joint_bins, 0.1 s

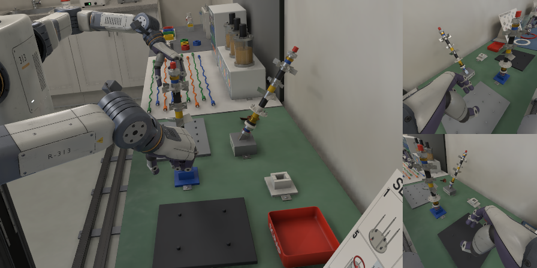R joints 95 84 -100 121 108 -44 12, 443 -252 203, -19 41 -89, 91 42 0, 40, tips 15 19 125, 24 74 125, 7 74 126, -10 40 66, -22 39 60. L joints 94 87 -98 117 113 -48 3, 443 287 205, -19 -40 -89, -90 43 0, 40, tips 15 -19 124, 24 -74 125, 6 -75 126, -10 -40 66, -21 -39 60. Torso joints 654. Camera 491 -976 612, 3 90 -43, 99 -8 -9

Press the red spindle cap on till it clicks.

128 128 128 128 128 128 128 106 128 128 128 128 128 128 128 128 128 128 128 128 128 128 128 128 128 128 128 128 128 128 107 128 128 128 128 128 128 128 128 128 128 128 128 128 128 128 128
